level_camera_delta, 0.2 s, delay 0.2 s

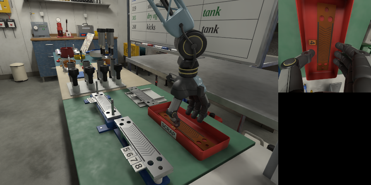R 183 322 507, 11 99 6, 87 -13 48, 63, tips 0 -44 176, 30 42 178, 0 42 178, -30 42 178. Base. Camera 380, 1 40 92, 100 -1 0

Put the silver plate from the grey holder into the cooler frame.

R473474547499501501509t500495500i500505500m500504500r500504500
